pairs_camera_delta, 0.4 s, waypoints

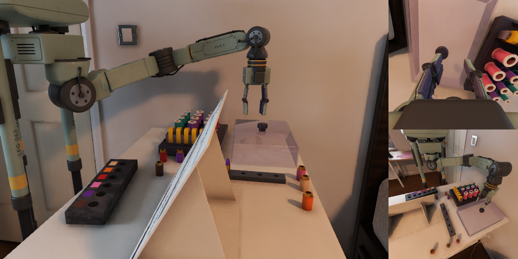R 214 -72 1045, 0 96 28, -100 2 -6, 48. Base. Camera 377, -1 -96 -28

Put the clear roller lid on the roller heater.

position x=+30 y=+6 z=-7 rotation rx=+0.1 ry=-1.2 rz=-0.8 grip=+8 | base forward=+0 left=+0 turn_left=+0.0
